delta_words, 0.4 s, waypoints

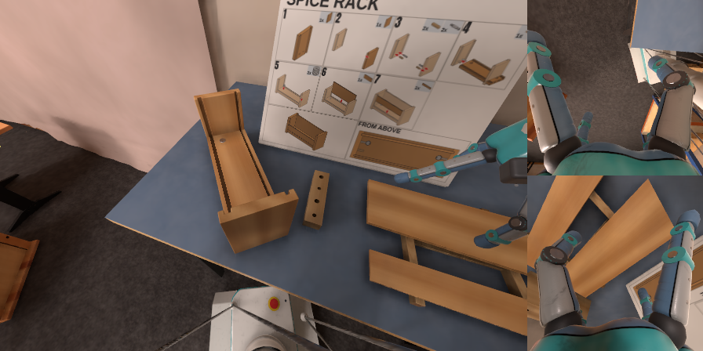R 295 220 131, 0 100 -1, 32 1 95, 114, tips 0 -64 123, 92 0 112, 0 64 123, -96 0 108. L -355 102 117, 0 100 2, 87 -1 50, 112, tips 0 63 123, 96 0 109, 0 -63 124, -95 0 109. Base. Head -5 52. Camera 308, 0 79 62, 100 0 0

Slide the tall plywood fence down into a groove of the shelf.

R left 4 down 67 away 2 cw 2 open 1t500500500i504500496m500500500r500500500 L right 0 open 1t500500500i500500500m500499500r498500498 B500500500 E499500
